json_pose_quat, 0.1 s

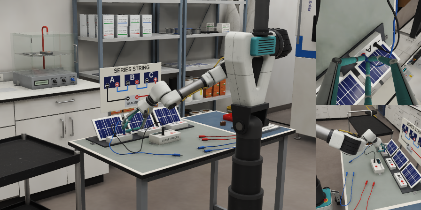R 738 11 72, 64 27 -73, 67 29 69, 10, tips 0 -18 199, 7 2 198, -8 3 199. Base. Camera -960 1460 687, 69 -69 -22, -70 -71 1
{"arm": {"position": [0.738, 0.011, 0.072], "rotation": [0.207, 0.511, 0.776, 0.308], "gripper": 0.010, "thumb": [0.000, -0.018, 0.199], "index": [0.007, 0.002, 0.198], "middle": [-0.008, 0.003, 0.199]}, "base": [0.000, 0.000, 0.000]}

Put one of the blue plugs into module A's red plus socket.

{"arm": {"position": [0.739, 0.012, 0.075], "rotation": [0.208, 0.511, 0.775, 0.308], "gripper": 0.009, "index": [-0.005, 0.004, 0.194], "middle": [0.007, 0.004, 0.195]}}
